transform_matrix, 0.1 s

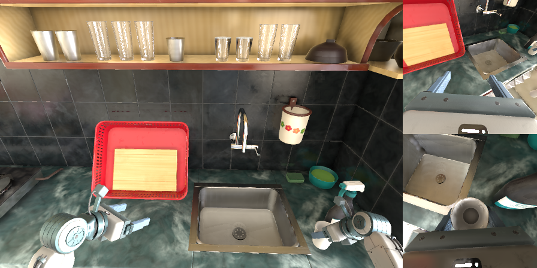R 664 -444 251, 49 20 -85, 38 -93 0, 70. L 573 225 434, 71 -40 -57, -50 -87 -1, 92. Head 2 29. Camera 145 1 960, 87 3 -49, 3 -100 0
right matrix: 0.787 0.376 0.489 0.664 0.317 -0.927 0.202 -0.444 0.529 -0.003 -0.849 0.251; gripper: 0.070
left matrix: 0.497 -0.497 0.712 0.573 -0.290 -0.868 -0.404 0.225 0.818 -0.006 -0.575 0.434; gripper: 0.092
head: 0.032 0.505

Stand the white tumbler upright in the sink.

right matrix: 0.787 0.376 0.490 0.677 0.317 -0.927 0.202 -0.414 0.530 -0.004 -0.848 0.264; gripper: 0.067
left matrix: 0.496 -0.497 0.712 0.573 -0.289 -0.868 -0.404 0.225 0.818 -0.005 -0.575 0.434
